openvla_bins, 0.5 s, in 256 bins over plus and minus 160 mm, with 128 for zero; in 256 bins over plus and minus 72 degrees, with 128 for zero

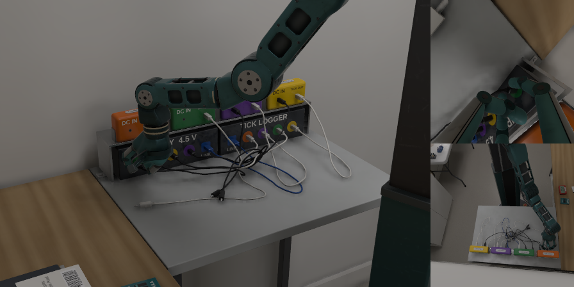R -184 66 1505, -32 53 79, -45 -81 36, 32, tips 0 29 106, 19 11 152, -19 11 152. Base. Camera 1563, 0 -90 -43

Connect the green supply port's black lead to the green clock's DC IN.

156 118 94 127 107 118 55 128 129 128 128 128 128 128 128 128 128 128 128
